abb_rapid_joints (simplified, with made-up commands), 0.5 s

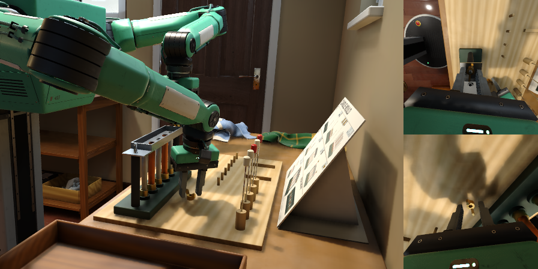R joints 86 29 -109 102 -89 65 -59, 520 -74 35, -11 13 -98, -77 -64 0, 34. L joints 105 29 -106 124 -84 76 -7, 428 65 189, 0 0 -100, 99 -17 0, 23. Torso joints 643. Base. Camera 778 -922 387, -26 94 -22, 96 28 4
T_ROB_R: MoveAbsJ [85.9,29.5,-109.1,101.7,-89.2,64.6,-58.8], v10, fine, tool0;
T_ROB_R: g_MoveTo 33.6;
T_ROB_L: MoveAbsJ [104.7,28.6,-106.0,123.9,-84.4,75.6,-6.7], v10, fine, tool0;
T_ROB_L: g_MoveTo 22.9;
Set_torso [642.9];
Set_base [0.0,0.0,0.0];

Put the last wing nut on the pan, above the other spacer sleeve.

T_ROB_R: MoveAbsJ [85.3,29.4,-109.3,101.4,-89.8,64.2,-58.4], v20, fine, tool0;
T_ROB_R: g_MoveTo 0.0;
